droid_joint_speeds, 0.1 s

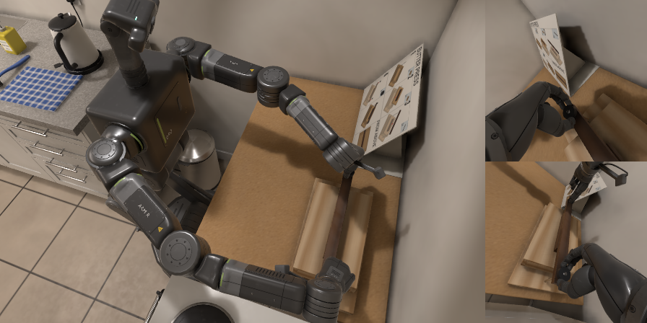R joints 84 32 -71 35 109 -83 -74, 622 -283 145, -1 0 -100, 26 97 0, 24, tips 16 28 124, 24 66 125, 6 68 125, -10 40 63, -21 39 57. L joints 90 -6 -90 36 55 -105 113, 623 76 147, 0 1 -100, -26 -97 -1, 24, tips 15 -29 124, 24 -68 125, 6 -67 125, -10 -40 63, -21 -39 57. Torso joints 319. Base. Camera 561 -573 1045, -25 53 -81, 94 34 -6

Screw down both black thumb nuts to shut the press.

[-0.10, 0.50, -0.11, 1.06, -0.38, 0.86, 1.62, 0.91, 0.000, 0.000, 0.000, 0.000, -0.014, -0.001, 0.000, -0.014, 0.000, 0.000, 0.000, 0.000, 0.000, 0.000, 0.000, 0.03, 0.60, -0.02, 1.16, -0.14, 0.43, -0.55, 0.91, -0.007, -0.009, -0.002, -0.005, 0.009, -0.002, 0.002, 0.010, -0.005, 0.000, 0.000, 0.000, 0.007, -0.011, -0.016, 0.000, 0.000, 0.000, 0.00]
